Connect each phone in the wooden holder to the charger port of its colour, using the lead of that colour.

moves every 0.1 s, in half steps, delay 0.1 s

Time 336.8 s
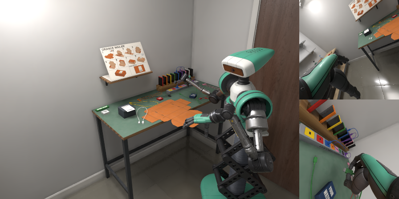C524 R591693760550580535488467594004t518534606i518561607m506545564r490543557l478542551e638693679 L555657493477596515581527449096t515512623i521394624m504394625r487393622l472396602e630686460

R521486486493470450500
R519484484493470450500
R519486484494470448500
R519486484493472450500
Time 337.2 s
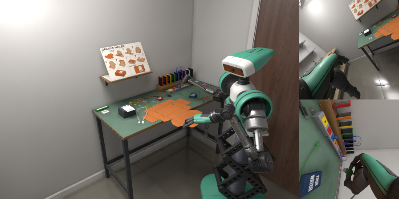C524 R596689757567559545457482588004t518534606i518561607m506545564r490543557l478542551e647691681 L555657493477596515581527449096t515512623i521394624m504394625r487393622l472396602e630686460

R518488486493474452500
R514490488496480465500
R509494492497488478500
R504496498498494489500
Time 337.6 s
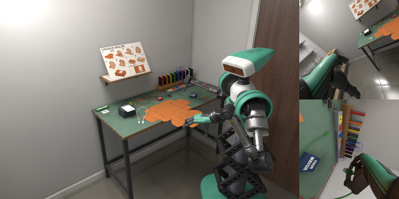C524 R599687755573541554441499581004t518534606i518561607m506545564r490543557l478542551e653689683 L555657493477596515581527449096t515512623i521394624m504394625r487393622l472396602e630686460

hold
hold
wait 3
B499496500
B497488500
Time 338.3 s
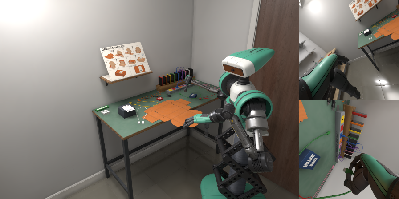C524 R599686755574540554441500580004t518534606i518561607m506545564r490543557l478542551e654689683 L555657493477596515581527449096t515512623i521394624m504394625r487393622l472396602e630686461

B494478501
B492469501
R504506508 B490462501
B488457501
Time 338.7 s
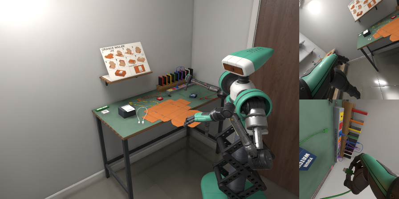C524 R602686764574540555440500580004t518534606i518561607m506545564r490543557l478542551e657689695 L558657502477596515581527449096t515512623i521394624m504394625r487393622l472396602e634686473

B487454501
B488454501
B489456501
B489460501
